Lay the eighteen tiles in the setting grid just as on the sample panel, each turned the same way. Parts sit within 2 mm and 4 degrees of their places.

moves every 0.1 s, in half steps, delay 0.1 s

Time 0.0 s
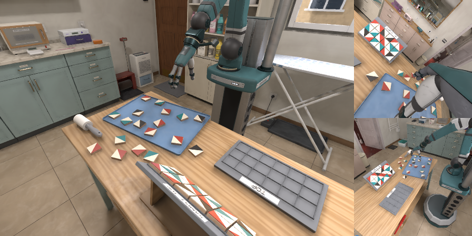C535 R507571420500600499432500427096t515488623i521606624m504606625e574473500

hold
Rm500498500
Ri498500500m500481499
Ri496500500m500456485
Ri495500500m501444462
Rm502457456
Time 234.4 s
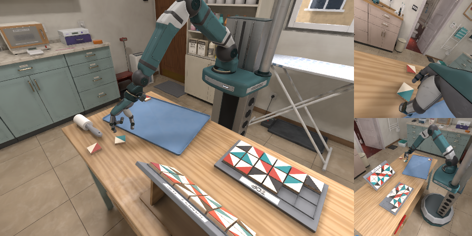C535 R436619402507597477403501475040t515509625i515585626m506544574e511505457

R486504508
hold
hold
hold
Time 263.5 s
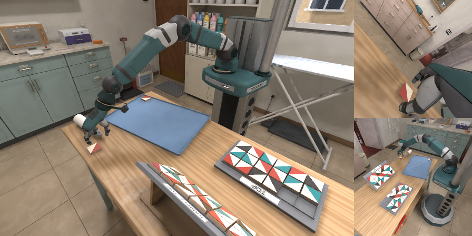C535 R413619386492599511429502430039t515509624i515584626m506544574e502525448

R456510505
R484504502499502502500
hold
hold
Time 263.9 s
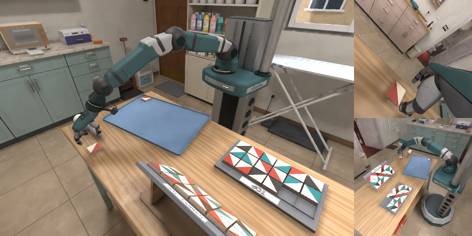C535 R405621387492599510426500432039t515509624i515584626m506544574e497535448

hold
hold
hold
R507520494500498500500
R512540489
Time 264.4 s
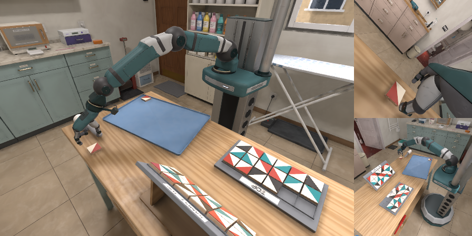C535 R406622386491599510427500432039t515509624i515584626m506544574e497536448

R510550491
R505548495i500501500
R501532498t500508500i501494500m500500499
R500514500t500505500i500497500m499500500
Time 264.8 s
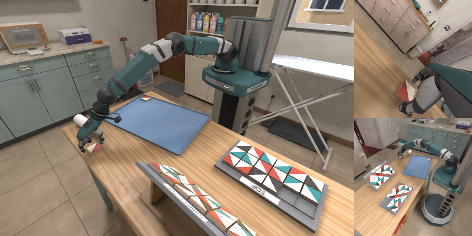C535 R407631385491599510427500432039t515509624i515584626m506544574e497540447

R500502500t500502500i500499500m499500500
R500500500501498502500t501514498i501487498m500500499
Rt502527494i503473494m501500497
Rt503538488i504463488
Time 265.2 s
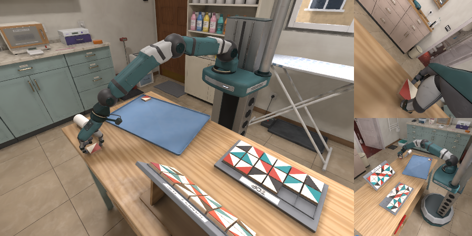C535 R407632385491599510428500431027t516518624i516577625m506544573e497542447

Rt503534489i504467489m500500497
Rt502533490i504466489m500500497
Rt502528493i504472493m500500497
R500498500t501523494i501476494m500500497
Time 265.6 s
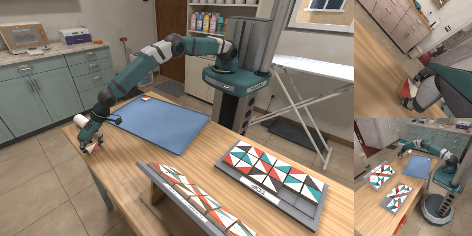C535 R407632385490599510428500431025t516520624i516576625m506544569e497542447

R504494499500498500500t501518496i502481496m500500497
R517488494t500513498i501486498m500500497
R532486488500496500500t500510499i501489499m500500497
R543498483502494499500t500509499i501491499m500500497
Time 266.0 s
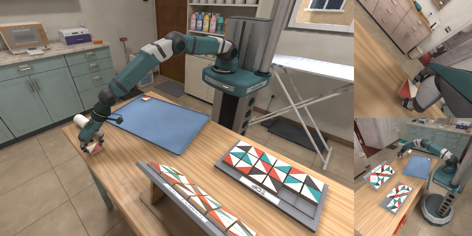C535 R410630384490599510429500430027t515518624i515576625m506544565e498537446

R542510481502494499500t501507499i501494499
R526512487500496500500t500503500i500498500m500500501
R509506496501498502500t500499500i500501500
R504502499505488505500
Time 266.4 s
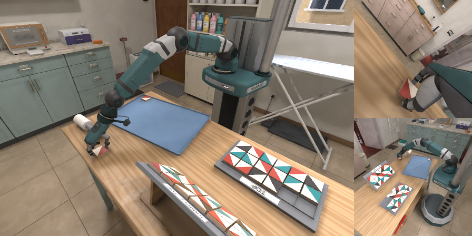C535 R416632381489599509431500427028t515518624i515577625m506544564e500535444

R504500499511478512500
R503500497512474515500
R506500498513472517500
R506500498511472520500
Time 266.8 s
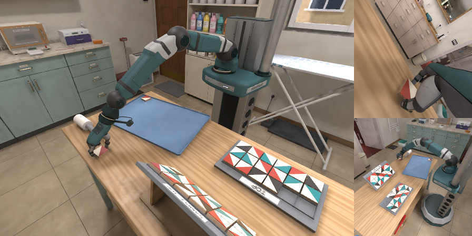C535 R416632381479597515443500418029t515517624i515578625m506544565e501534444

R506502498511474520500
R504502499510474522500
R504502501510474522500t500501499
R505502503510476524500
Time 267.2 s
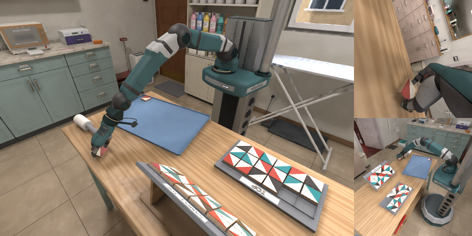C535 R417632381459590517463500407029t515517624i515578625m506544565e502531443

R504502501509478525500
R504502501507478525500t500503500i500496500m500500509
R504504501507482525500t500508500i501491499m500500507
R504502501504488515500t501514499i502486498m500500502
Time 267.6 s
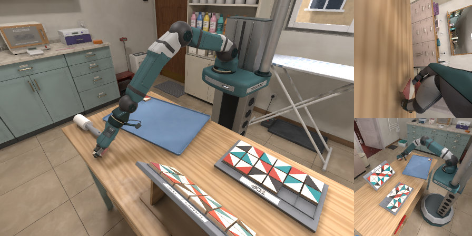C535 R417632381442581514476500403028t515517624i515577626m506543570e503530443

Rt500511499i501490499m500500497
R500500500t500503500i500497500m500500498
R500498500t500498499i499502500
Rt500495500i499504500m500500501
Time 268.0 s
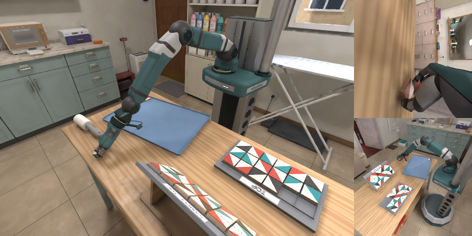C535 R417632381438578513479500402027t515518624i515577626m506543569e504529443

R500494500t500494500i500506500
R498482501499502496500t500493500i500507500m500500502
R498472501498506492500i500504500m500500503
R496474499495514483500i500502500m500500503
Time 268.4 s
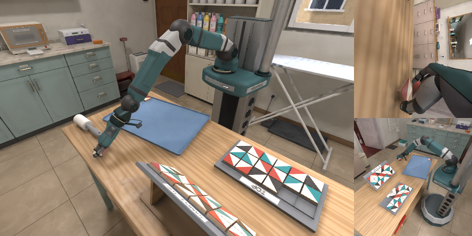C535 R417629381440579514478500402037t515511624i515584626m506543571e504528443

R496484499493520475500m500500503
R494492500490524471500
R494492502490526471500
R494492502489528474500
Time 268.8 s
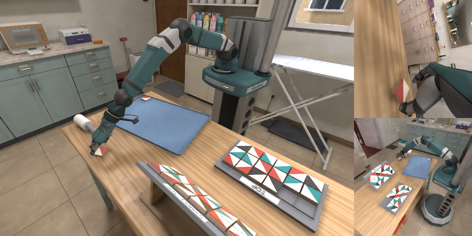C535 R417627381457589516464500407040t515509624i515585626m506543574e504527444

R496492501488528476500
R496494501488528478500
R494494502488530478500
R494494502487530481500
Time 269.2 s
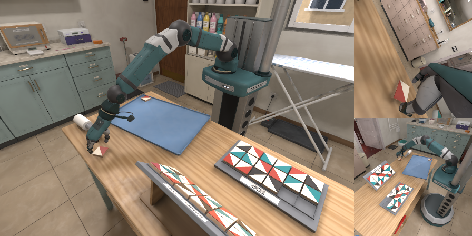C535 R416625381477596515445500416040t515509624i515585626m506543574e502529445

R496496501485530481500
R497496503485530483500
R497494503483532484500
R497494503482532486500
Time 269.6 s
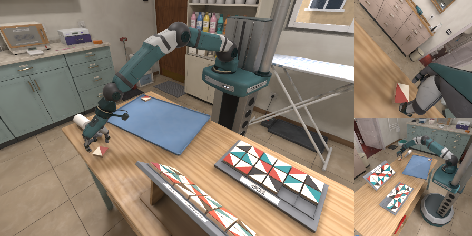C535 R416625381493599508428500431040t515509624i515585626m506543574e501531445

R497494505482532488500
R497496505482530488500
R497496505482530488500
R497496505480532489500
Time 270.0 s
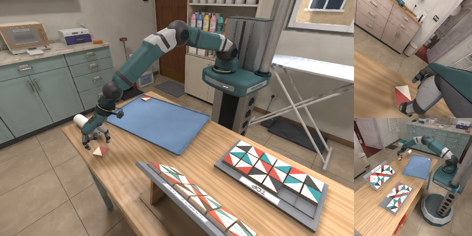C535 R416623381503600494414500450040t515509624i515585626m506543574e501529446

R500496506479532491500
R500496506477530492500
R500496506478530493500
R500498506478530493500
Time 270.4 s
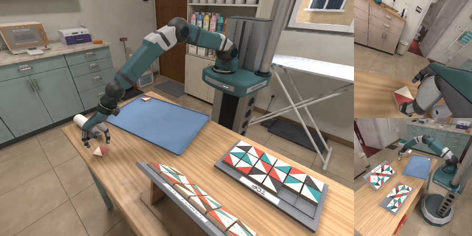C535 R416622382507597477404500471040t515509624i515585626m506543574e501527448

R500498506476528494500
R502496506474528496500
R502498508472526497500
R502498508471526499500
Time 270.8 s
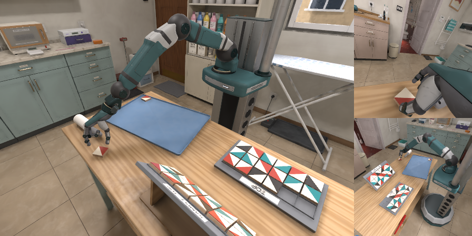C535 R416622382503591458400500492040t515509624i515585626m506543574e502524449

R502498508471524499500
R504498509469524502500
R504500509468522502500
R504504509468520504500
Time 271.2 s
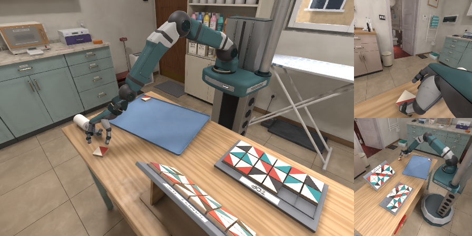C535 R416621383494579439400500510040t515509624i515585626m506543574e502522450

R504504509470516504500
R502502506482510503500
R501502502
hold
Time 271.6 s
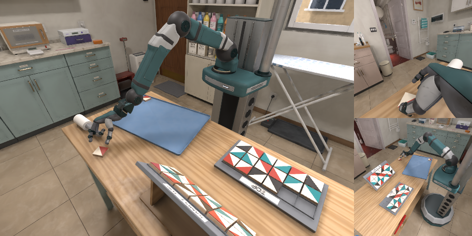C535 R416621384485568428402500520040t515509624i515585626m506543574e502522451

hold
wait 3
R498520494502498499500
R495540487
R495550489504498499500
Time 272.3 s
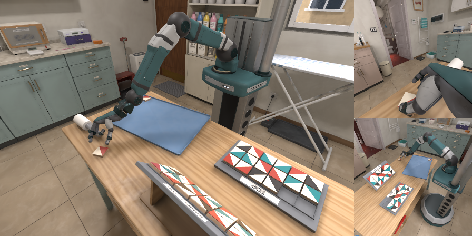C535 R416622384486568428402500519040t515509624i515585626m506543574e501523450

R498548494t500501501
R500532500t501508500i501493500m500500499
R500514500t500505500i500496500m500501500
Ri500496500m500500501
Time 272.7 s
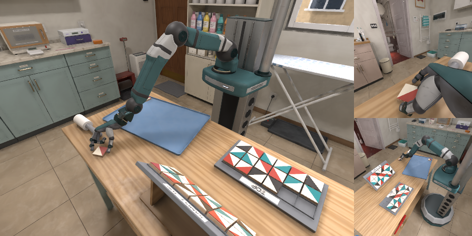C535 R416632382487569429402500518038t515511625i515583626m506543574e499531448

R500498500498500501500t500503500i500496500m500500501
Rt500509499i501489498m500500499
Rt502523496i503476495m500500497
Rt502527494i503473493
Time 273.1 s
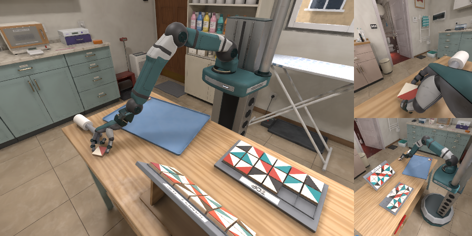C535 R416632382487569429402500518029t515516624i515577625m506544574e499531448

R501500502t502518497i502482497m500500497
R500500500502500499500t501510499i501491499m500500497
R498498499512494499500t500506499i500495499m500500497
R497496497526486497500t500504500i500496500m500500497
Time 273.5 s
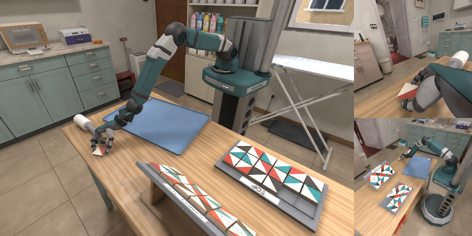C535 R416632382487569429402500518027t515517624i516575625m506544571e499531448

R497496497532480496500t500503500i500497500m500500497
R499496496532480498500t500502500i500498500m500500497
R499496496531478498500t500501500i500499500m500500499
R498496494529476501500m500500502
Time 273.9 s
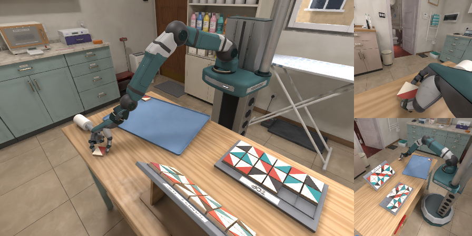C535 R416632382497583444400500506029t516516624i515576626m506544567e500530448

R498498494527476501500t499500500i500499500m500500503
R498498494527474501500m500500503
R498498494526472504500m500500503
R498498494524472506500i500499500
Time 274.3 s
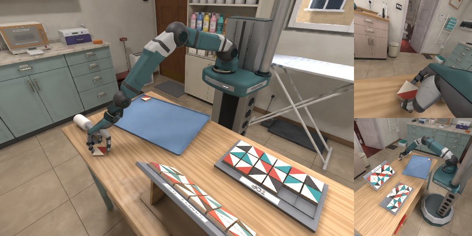C535 R416632382505593465401500485030t515515625i515577626m506544569e499532447

R499498496522472507500t500502500
R499498496522472507500t500504500i500497500
R501498496522470507500i500496499m500500499
R502500493521470509500
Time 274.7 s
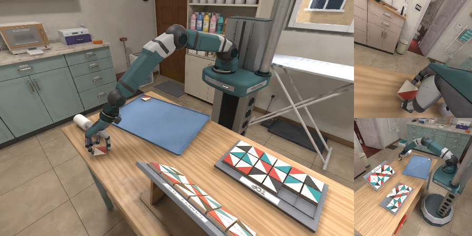C535 R415632382506598480406500467029t515516625i515577626m506544571e499533447

R502500493519470509500
R501498496520470511500t500502499i500498500
R503500497518470512500t500503499m500500501
R503500497518470512500t500504499i501497500
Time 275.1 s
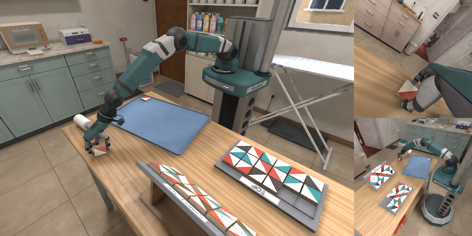C535 R416632381502600497415500447029t515516625i515576625m506544570e499535445

R503500497516470514500t500505500i501495500m500500499
R503500497516470514500t500505500i501494500m500500498
R503500497514470515500m500500497
R503500497515470517500i500496499
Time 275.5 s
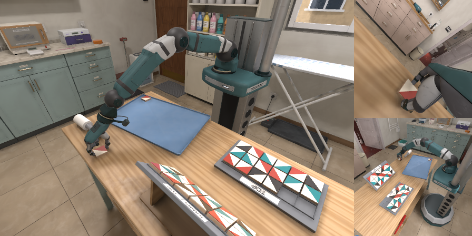C535 R416632381491599509429500429028t515516624i515576626m506544570e500535444

R506500498513470519500t500503499
R506502498513472519500t500503500i500497500m500500501
R506502498513472519500t500502500i501498500m500500502
R504500499512472522500t500503500i501497500
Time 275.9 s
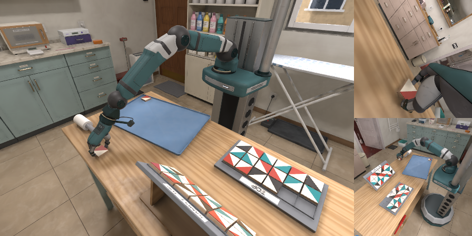C535 R416632381475596515447500415029t515516624i515576625m506544568e501534444

R504500499510474524500
R504502501510476522500t500505499i500496499m500500501
R504500501506484515500t501512498i501489498
R502492499t501520496i502481496m500500498
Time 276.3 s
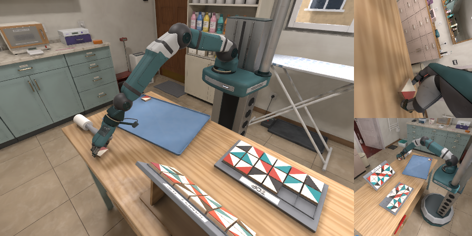C535 R416632381455588516466500406028t515516624i515576625m506544570e503531443

R508466500t502526494i503475494m500500497
R521442501501498498500
R553442498502494499500t502524495i502477494m500500497
R586460498504490499500t502522495i502478495m500500497
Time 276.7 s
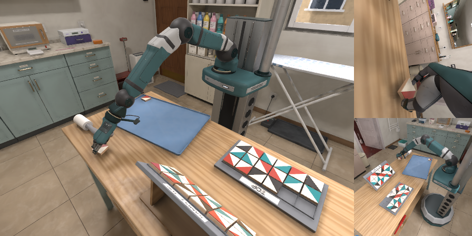C535 R418625381454587516467500406026t515518624i516575625m506544568e505525444

R605480497504488499500t501521496i501480496m500500497
R609492498503486497500t501518497i501482497m500501497
R611500498503486497500t501516497i501484497
R613500497503484497500t501514498i501486498
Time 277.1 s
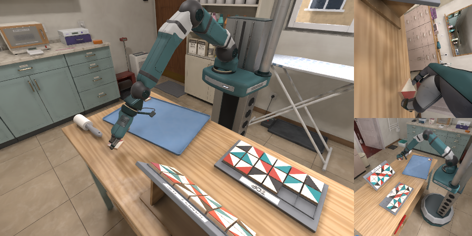C535 R439620380453587513476502403027t515518624i515575626m506544564e514511445

R613500497504484499500t501511498i501489498
R613500497502484499500t501509499i501491499
R615502497501482498500t501508499i501492499
R614502495503482497500t501507499i501493499
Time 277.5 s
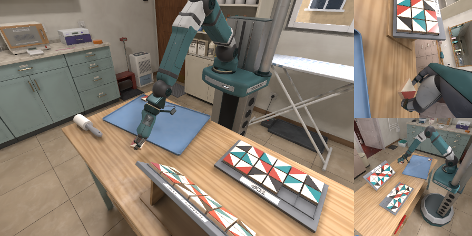C535 R465620379452587509489504401028t515517624i515575626m506545563e527500445

R612500495504480499500
R612500495504480499500t501509499i501492499
R614502487504478499500t500511498i501489498
R612502477504476499500t500514498i501486497
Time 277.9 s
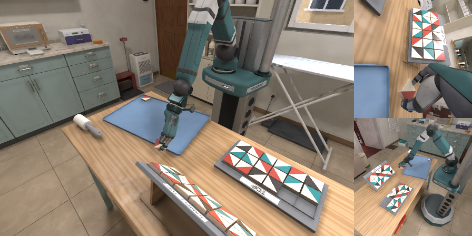C535 R489620378451587504504506400028t516517624i515575626m506545563e537495444

R609500465502476499500
R607500458502476499500t501516497i502485497
R606500454504474499500
R605500450504474499500
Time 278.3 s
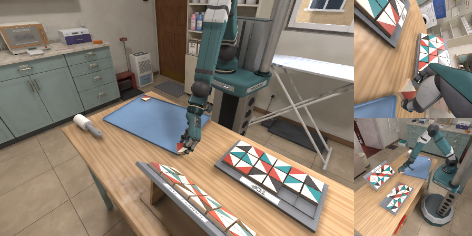C535 R511620371451587496522508403028t515517624i515575625m506545563e546494441

R605500450502474499500
R605500450502476499500
R605500450502476499500i501485497
R604502448502476499500
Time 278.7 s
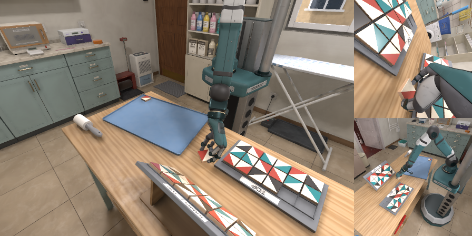C535 R530620361452587490538510408028t515517624i516575625m506545563e553495437

R605500450502476499500
R605500450502476499500
R605500450501478502500
R605500450500478500500
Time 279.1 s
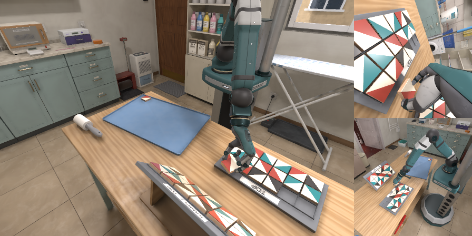C535 R551620350453587484553512416027t515517624i515575625m506545563e561498433

R605500452502478501500
R603500452502480501500
R603500452500480500500
R601502453500482500500
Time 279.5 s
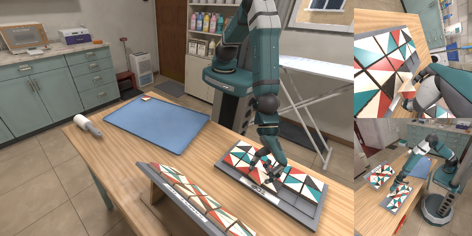C535 R572620339455587478565514426027t515517624i515575625m506545563e570503428

R589510460501484502500
R569518470501488502500
R539514484500494500500
hold
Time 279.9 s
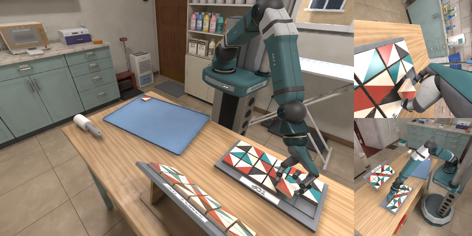C535 R590622330457586473573516434027t515517624i515575625m506545563e578510424

hold
hold
hold
hold
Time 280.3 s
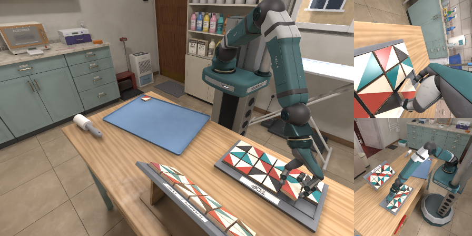C535 R592623330458587473574515434027t515517624i515575625m506545563e579511423

hold
R500504500497496503500
R502508499495492503500
R502514499497494503500
R500516500
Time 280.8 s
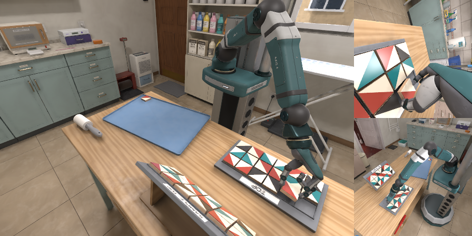C535 R592624329457585470575515436027t515517624i515575625m506545563e579511423

R500514500
R500510500
Rt501515498i501486498
R500504500500500500500t501511499i501490499
